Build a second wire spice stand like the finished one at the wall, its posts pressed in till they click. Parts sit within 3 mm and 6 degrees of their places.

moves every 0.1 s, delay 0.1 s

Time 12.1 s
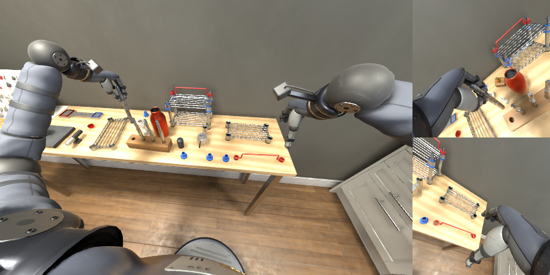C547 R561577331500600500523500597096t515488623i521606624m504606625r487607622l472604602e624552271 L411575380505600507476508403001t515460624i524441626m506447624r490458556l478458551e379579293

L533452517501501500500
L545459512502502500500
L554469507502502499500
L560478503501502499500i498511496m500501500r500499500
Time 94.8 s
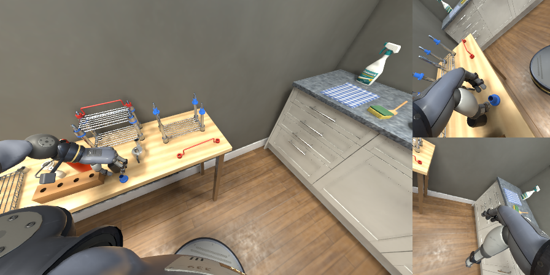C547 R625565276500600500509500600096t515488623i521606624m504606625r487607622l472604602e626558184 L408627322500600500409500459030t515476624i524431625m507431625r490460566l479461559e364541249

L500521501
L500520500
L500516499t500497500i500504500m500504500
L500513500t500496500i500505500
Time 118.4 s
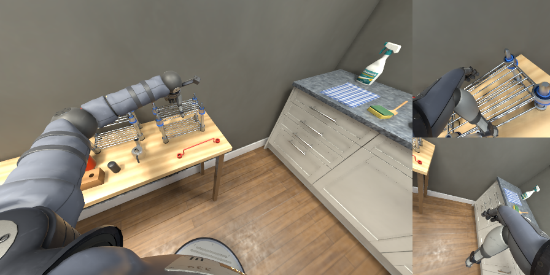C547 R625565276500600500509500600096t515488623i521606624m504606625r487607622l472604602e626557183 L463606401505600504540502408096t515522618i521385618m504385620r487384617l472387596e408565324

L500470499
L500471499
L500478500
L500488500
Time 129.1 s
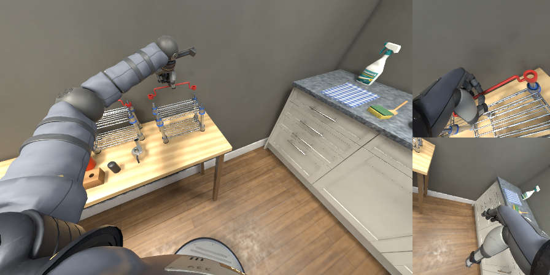C547 R625565276500600500509500600096t515488623i521606624m504606625r487607622l472604602e626558184 L456585412500600501550501413000t518464606i519447608m507455564r490458558l478459552e417554329

L500512500
L501512500
L501512500
L500514500
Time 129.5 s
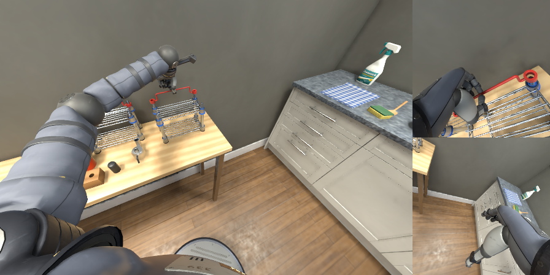C547 R625565276500600500509500600096t515488623i521606624m504606625r487607622l472604602e626558183 L456592412501600502549501413000t518464606i519447608m507455564r490458558l478459552e416558328

L500515500
L500514500
L500511500t500497499i501503499
Lt500499500i500501500
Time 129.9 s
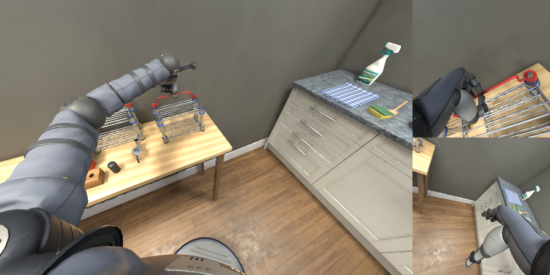C547 R625565276500600500509500600096t515488623i521606624m504606625r487607622l472604602e626558183 L456598412501600502549501413000t518464606i519447608m507455564r490458558l478459552e415561328

Lt500501500i500499500
L500499499t500502500i499498500
Lt500504500i499497499
Lt500505501i499496499
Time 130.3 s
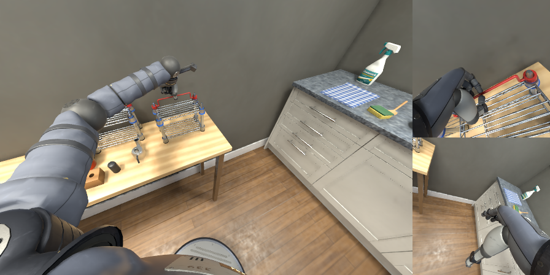C547 R625565276500600500509500600096t515488623i521606624m504606625r487607622l472604602e626558184 L456599412501600502549501413000t518465606i519446608m507455564r490458558l478459552e415561328

Lt500505501i499492500m500499503r500500502l500502502
Lt500501500i499493500m500500506l500501504
Lm500500506r500501506
L500498500m500501505l500500503
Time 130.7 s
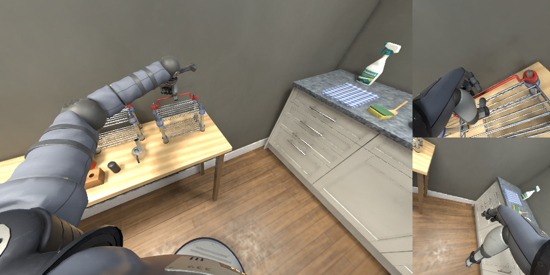C547 R625565276500600500509500600096t515488623i521606624m504606625r487607622l472604602e626558184 L456599412501600502549501413009t518470606i518438608m507455567r490458559l478460554e415561328

L500492500m500501504r500501505
L499484500t500505500i500496500r500500502l501500502
L496474497t499512501i499489500r500500502e497486500
L491466492499500500500m500500501e491482497
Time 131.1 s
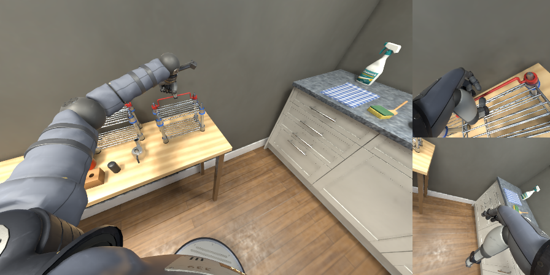C547 R625565276500600500509500600096t515488623i521606624m504606625r487607622l472604602e626558183 L456595412501600502549501413010t518470606i518435608m507456573r490460565l478460558e415560328

L482462485t499506500l500501501
L474462480499500501500
L472468479
L476476482499500500500
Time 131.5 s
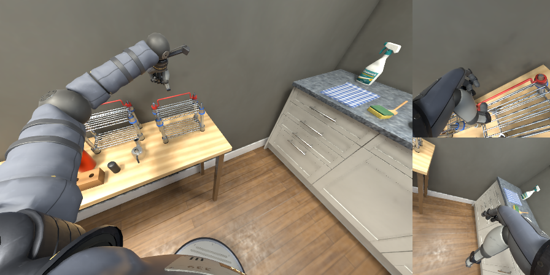C547 R625565276500600500509500600096t515488623i521606624m504606625r487607622l472604602e626558183 L449580406500600501549501413025t517480607i517426608m507456574r490460566l478461559e408553325

L482484487
L489489491
L494495496
hold
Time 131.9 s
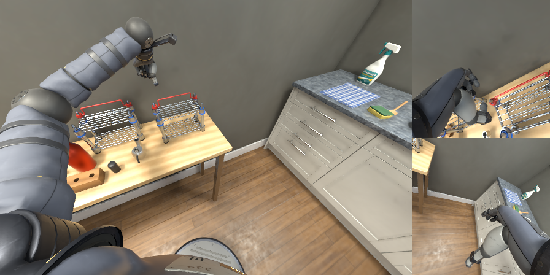C547 R625565276500600500509500600096t515488623i521606624m504606625r487607622l472604602e626558184 L441572400500600500549500413025t517480606i517425608m507456574r490460566l478461559e401551321

hold
L500500500
hold
hold
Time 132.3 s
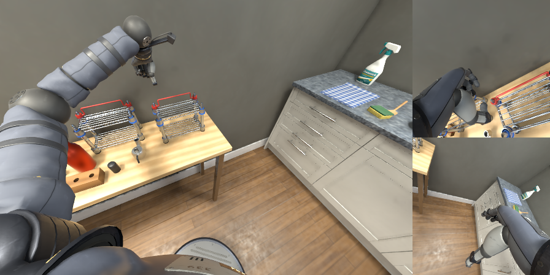C547 R625565276500600500509500600096t515488623i521606624m504606625r487607622l472604602e626558183 L440571399500600500549500413025t517480606i517425608m507456574r490460566l478461559e401550321

hold
hold
hold
hold
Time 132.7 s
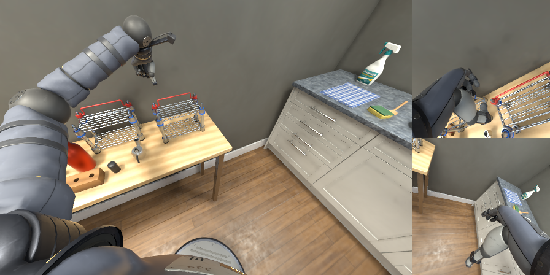C547 R625565276500600500509500600096t515488623i521606624m504606625r487607622l472604602e626558184 L440571399500600500549500413025t517480606i517425608m507456574r490460566l478461559e401550321

hold
hold
hold
hold
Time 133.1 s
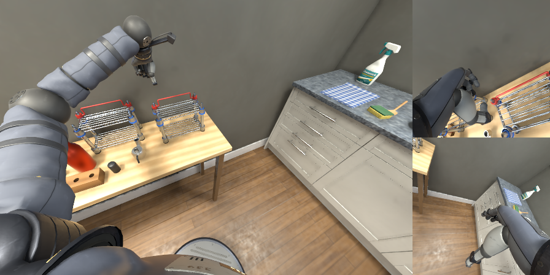C547 R625565276500600500509500600096t515488623i521606624m504606625r487607622l472604602e626558183 L440571399500600500549500413025t517480606i517425608m507456574r490460566l478461559e401550321

done
